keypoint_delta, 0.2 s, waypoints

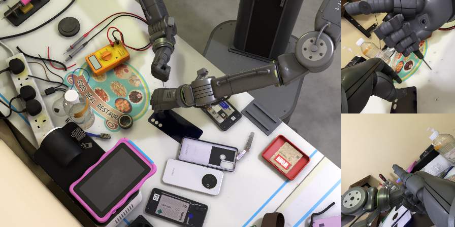R -26 1249 633, 64 -9 -76, -77 -15 -63, 0, tips 59 78 67, 19 36 49, 5 34 43, -10 33 39, -23 30 41. L -71 1342 597, -20 98 3, 97 21 -14, 6, tips 12 -26 105, 13 -52 105, 5 -37 62, -8 -34 56, -18 -33 50. Base. Camera 1380, -3 92 39, 100 3 0

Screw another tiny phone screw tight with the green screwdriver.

R500503500501500500501501500t495503500i499501498m500502501r500502500l500501499 L501500500504502500495500501t500500499i500499500m500500501r500500501l500500500 B500500500
